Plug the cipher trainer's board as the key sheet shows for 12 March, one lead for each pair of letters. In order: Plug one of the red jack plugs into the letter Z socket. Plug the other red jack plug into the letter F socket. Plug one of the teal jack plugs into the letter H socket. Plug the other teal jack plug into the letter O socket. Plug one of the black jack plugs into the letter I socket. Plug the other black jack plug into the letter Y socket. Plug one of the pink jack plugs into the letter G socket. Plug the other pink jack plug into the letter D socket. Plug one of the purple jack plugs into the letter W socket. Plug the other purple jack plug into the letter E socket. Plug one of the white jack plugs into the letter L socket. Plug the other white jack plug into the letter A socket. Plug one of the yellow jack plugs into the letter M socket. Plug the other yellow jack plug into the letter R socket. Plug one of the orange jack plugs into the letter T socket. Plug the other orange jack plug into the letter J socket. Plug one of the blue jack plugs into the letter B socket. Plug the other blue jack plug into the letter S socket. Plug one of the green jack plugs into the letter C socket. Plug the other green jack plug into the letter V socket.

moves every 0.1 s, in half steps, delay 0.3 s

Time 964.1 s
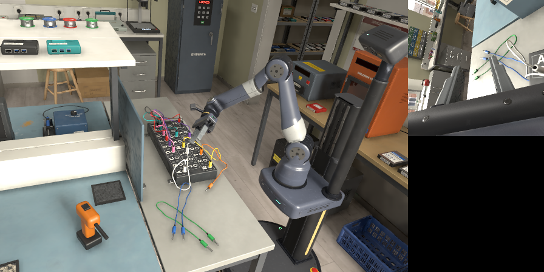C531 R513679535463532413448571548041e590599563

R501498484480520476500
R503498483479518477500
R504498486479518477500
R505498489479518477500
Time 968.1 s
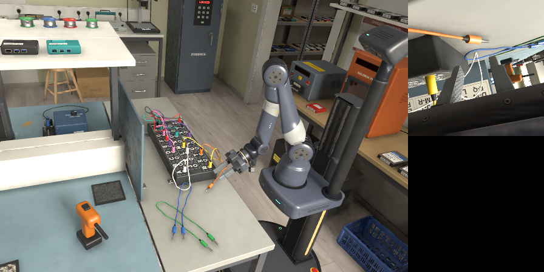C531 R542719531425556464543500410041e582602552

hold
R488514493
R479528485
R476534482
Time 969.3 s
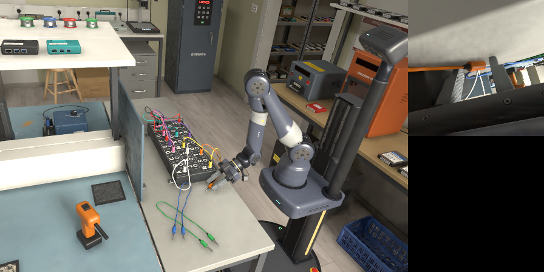C531 R536730528426557464543500410040e567613549

R499502502501500498460
hold
hold
hold
hold
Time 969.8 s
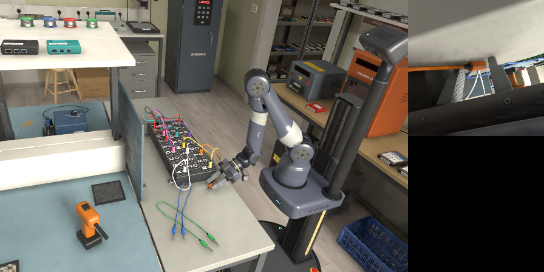C531 R536730528426558465543500410033e567613549

hold
R501498498
R501482498498498503500
R500462500499498509500
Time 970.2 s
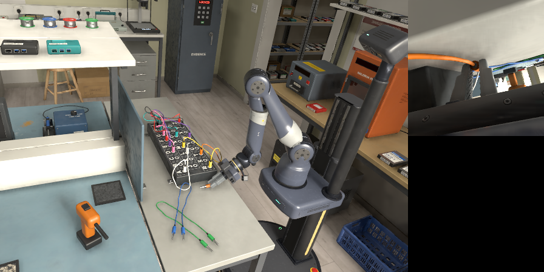C531 R536730528426558465543500410013e568612549

R499436502498500515500
R500414500496502518500
R501398503492500524500
R500390504489500526500
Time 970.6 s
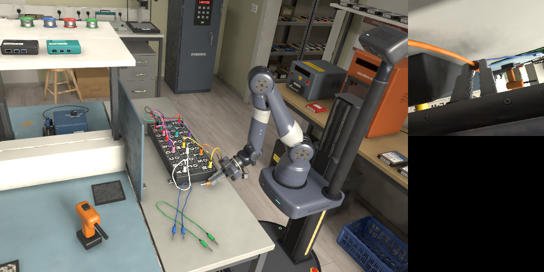C531 R535725528424554464544502410013e571610549

R496386507481498526500
R493386507477496526500
R488398511472492518500
R486410515469486512500
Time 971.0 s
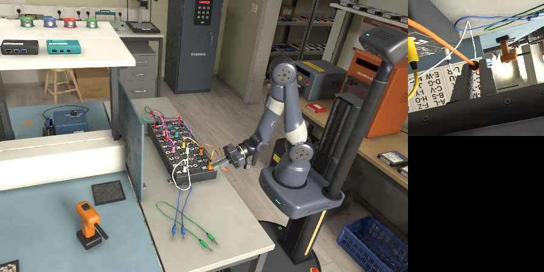C531 R535702529416538461543503410013e590597550

R486432515470478503500
R484450514473474495500
R485468512480472487500
R487480513484472483500
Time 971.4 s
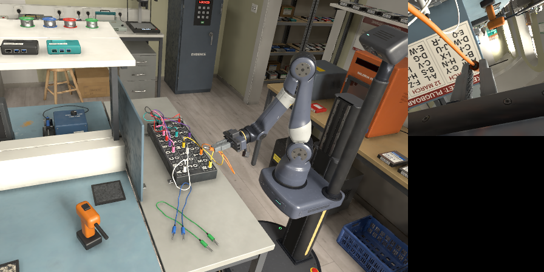C531 R533681531416518449550490414013e609591552

R488490511489470479500
R489494510493470477500
R489498510500470477500
R489500510506472475500
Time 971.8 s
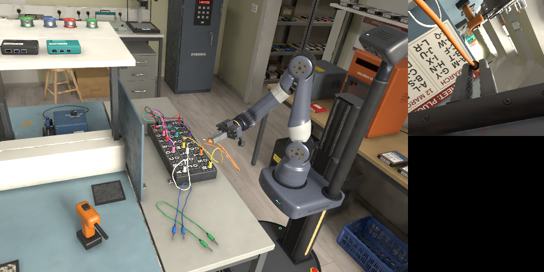C531 R530675534430517430565473429013e609592556

R490500508509472475500
R491500506510474476500
R491502506515476476500
R491502506519478477500
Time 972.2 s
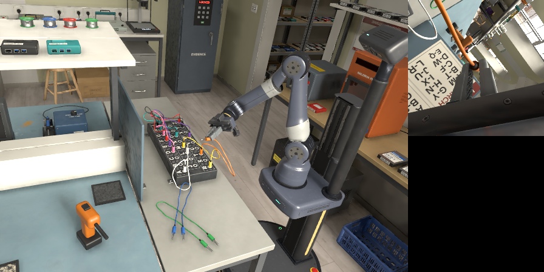C531 R527675536452528417573460444013e605593559

R491500506521480478500
R491500506522482476500
R494500506524484477500
R494502506526486476500
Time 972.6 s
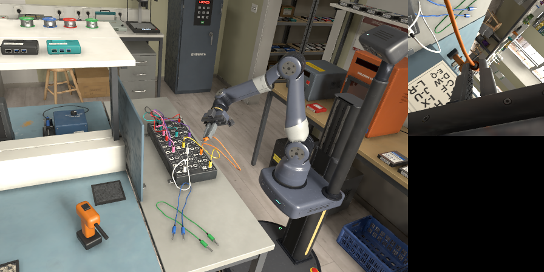C531 R525675538474545415574453452013e601594560

R493502507528488477500
R493504507530490479500
R494504506529492480500
R494504506530494481500
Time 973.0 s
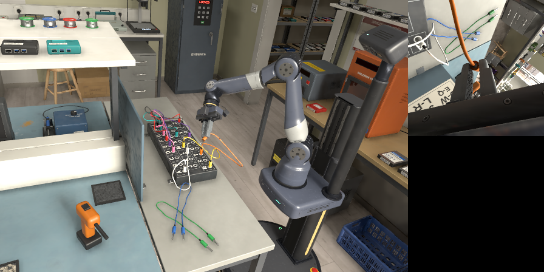C531 R524676540494563423570448452013e597596559

R493506507532498480500
R493506507533500481500
R493508507532500482500
R495510508534500483500
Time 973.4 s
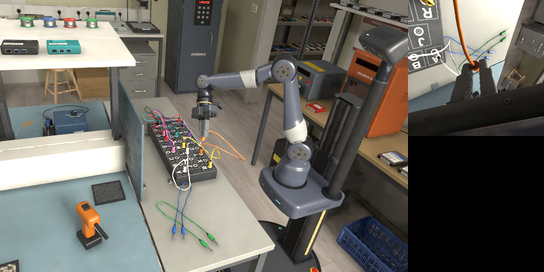C531 R522677541509579439565449444013e593597557

R496510507534502483500
R494512506534504483500
R493514507535506486500
R495516508535506486500
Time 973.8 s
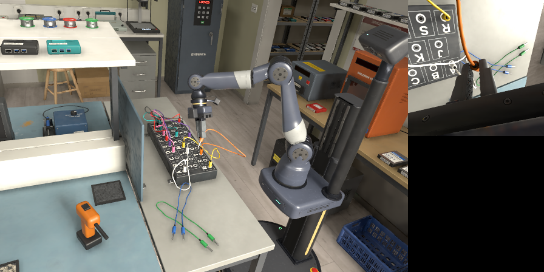C531 R521679543521589460558456431013e588599554

R497520508535506486500
R495524508536506487500
R495526508535506489500
R496532507535506489500
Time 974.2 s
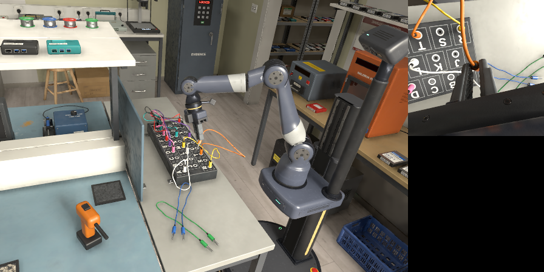C531 R519681544529593480551467421013e583601550

R496540507535506486500
R496548507535506486500
R496558507528504485500
R499562506523502486500
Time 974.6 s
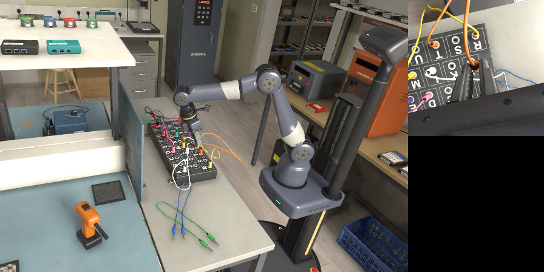C531 R518689546539592506544487411013e576606545

R500554504515502488500
R502538501507502493500
R502520501
R502506501
